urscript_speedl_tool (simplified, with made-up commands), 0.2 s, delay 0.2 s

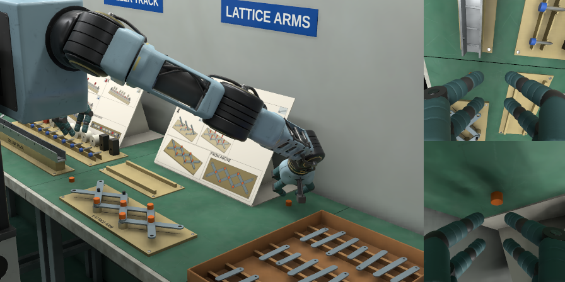R 207 611 1443, -5 71 70, -100 0 -6, 23, tips 19 -19 131, 19 20 131, -19 19 131, -19 -19 131. L -393 531 1664, 10 99 -9, 68 0 73, 23, tips 19 20 131, 19 -20 131, -19 -20 132, -19 20 131. Base. Camera 662, 0 32 95, 100 -1 0

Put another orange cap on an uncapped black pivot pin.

right: speedl(in_tool([0.037, 0.004, 0.038, 0.00, 0.00, 0.00]), a=5)
right: rq_move(202)
right: set_thumb([0.000, 0.000, 0.000])
right: set_index([0.000, 0.000, 0.000])
right: set_middle([0.000, 0.000, 0.000])
right: set_ring([0.000, 0.000, 0.000])
left: speedl(in_tool([0.000, 0.000, 0.000, 0.00, 0.00, 0.00]), a=5)
left: rq_move(202)
left: set_thumb([0.000, 0.000, 0.000])
left: set_index([0.000, 0.000, 0.000])
left: set_middle([0.000, 0.000, 0.000])
left: set_ring([0.000, 0.000, 0.000])
set_base([0.000, 0.000, 0.00])
